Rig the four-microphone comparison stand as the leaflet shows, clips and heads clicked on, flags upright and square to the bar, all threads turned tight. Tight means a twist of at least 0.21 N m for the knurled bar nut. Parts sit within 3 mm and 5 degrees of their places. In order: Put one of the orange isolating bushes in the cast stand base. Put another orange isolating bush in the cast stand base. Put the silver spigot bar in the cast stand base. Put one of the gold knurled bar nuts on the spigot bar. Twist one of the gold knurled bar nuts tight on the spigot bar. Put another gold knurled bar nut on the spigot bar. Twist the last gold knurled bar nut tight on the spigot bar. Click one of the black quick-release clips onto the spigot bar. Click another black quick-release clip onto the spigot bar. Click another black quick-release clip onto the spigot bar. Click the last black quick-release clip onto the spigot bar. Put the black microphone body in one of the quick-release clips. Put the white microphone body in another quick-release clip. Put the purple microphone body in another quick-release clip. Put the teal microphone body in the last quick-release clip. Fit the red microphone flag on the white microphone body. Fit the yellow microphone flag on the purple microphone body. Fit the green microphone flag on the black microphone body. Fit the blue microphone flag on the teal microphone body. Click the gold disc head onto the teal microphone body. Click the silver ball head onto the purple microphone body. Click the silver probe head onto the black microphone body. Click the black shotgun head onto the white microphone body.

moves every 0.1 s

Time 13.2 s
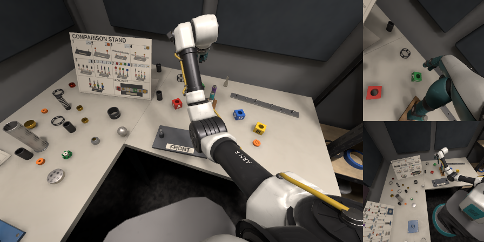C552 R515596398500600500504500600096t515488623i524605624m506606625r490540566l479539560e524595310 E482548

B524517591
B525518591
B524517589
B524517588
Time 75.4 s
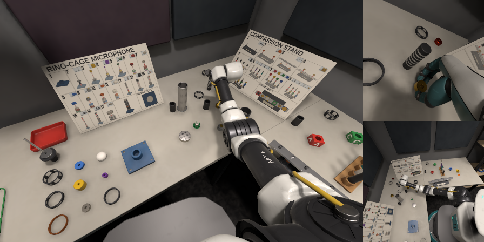C552 R554641417500600500509500600020t514527625i524561626m506564625r490540560l479539555e546598313 E482548

R498466495500495500500t503518495r500501497l500501498
R497473490500488500500t503519495i498490497m500492497l500501498
R497485485500483500500t503521494i498488497m500491497
R496494482500479500500t503522493i498488496m500490496r499501499l500501499
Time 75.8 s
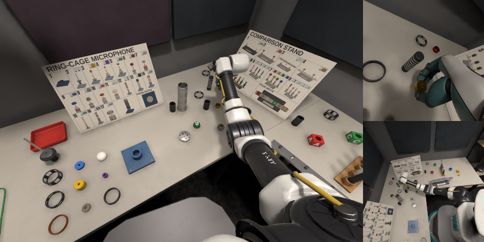C552 R553632414500600501496499600020t515528625i524562626m506564625r491541558l479540552e550599312 E482548

R496497481500478500500r499501499l500501499
R496497481500478500500
R496497481500478500500
R496498481500478500500r500501499
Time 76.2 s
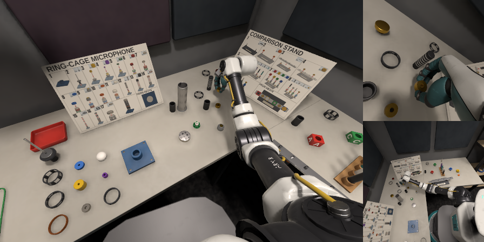C552 R552631408501600501467499595019t515528624i525561626m506564625r490542557l478541551e556602308 E482548

R496498481499478500500
R496498482499479500500
R496498482500479501500
R496499481500478501500t502518495i497490497m500492497r500501499
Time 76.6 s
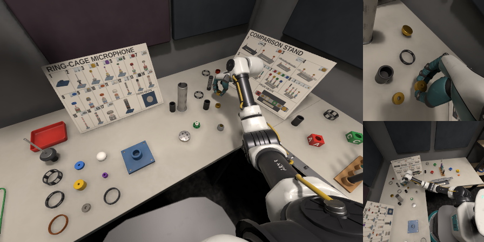C552 R550631401501600501442500581019t515528624i525561626m506564625r490542556l478541551e562603305 E482548

R497498481500478500500t502520494i497489496m500491496
R496497483500480500500t502521493i497488496m500490496r500501500
R496498485499482500500
R497498489499488500500t502519494i498489496m500492497
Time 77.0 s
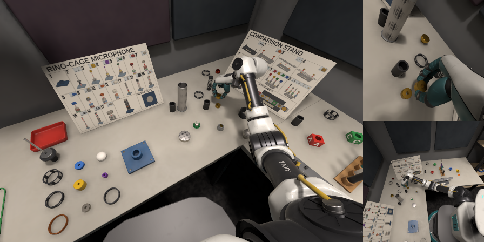C552 R549631395500600501422500563019t515528624i524561626m506564625r490543556l478541551e566602304 E482548

Rt502515496i498491497m500493498
hold
hold
R500497499t502516496
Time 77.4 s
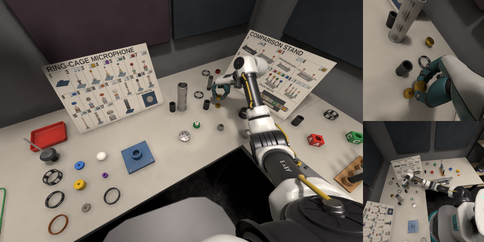C552 R549631394500600500419500559020t515527625i524561626m506564626r490543556l478541551e566602305 E482548

R499493499e500494501
R499486499e500487500
R499477499501500500500e499478500
R500472498e499472500
